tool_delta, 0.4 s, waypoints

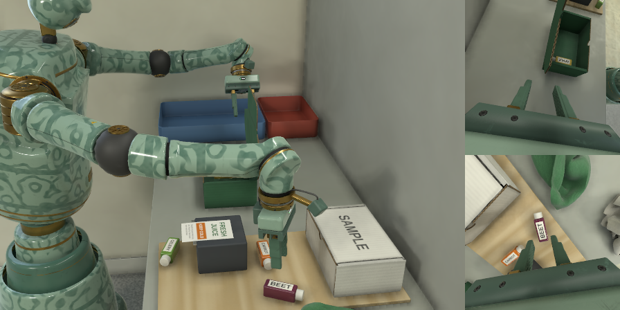R 86 601 817, 6 100 -2, -33 0 -94, 34. L 31 551 1524, 6 82 -57, -100 0 -10, 44. Base. Camera 714, 0 42 91, 100 1 0

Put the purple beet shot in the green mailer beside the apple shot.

R500498509500501500512 L500500500
